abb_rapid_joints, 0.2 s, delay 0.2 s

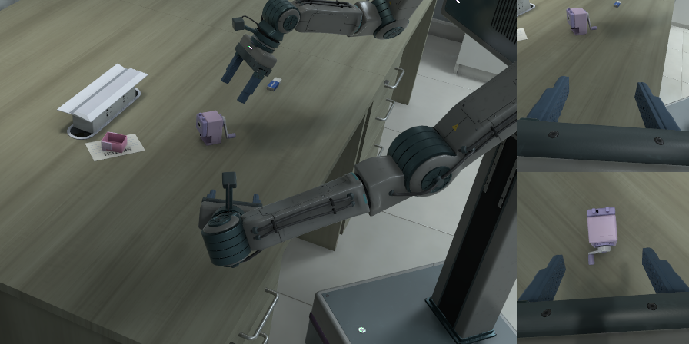R joints -8 33 116 28 -74 10, 497 -380 145, 50 4 -86, 7 -100 0, 86. L joints 47 -4 27 61 -104 67, 643 14 146, -40 -85 -34, -91 43 0, 74. Torso joints 851. Camera 1055 957 1013, -35 -71 -61, -93 37 10
T_ROB_R: MoveAbsJ [-7.6,32.6,115.6,28.4,-74.0,9.9], vmax, fine, tool0;
T_ROB_R: g_MoveTo 86.1;
T_ROB_L: MoveAbsJ [47.1,-3.7,27.0,61.4,-104.0,67.2], vmax, fine, tool0;
T_ROB_L: g_MoveTo 73.6;
Set_torso [851.2];

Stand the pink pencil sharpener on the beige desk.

Stop;
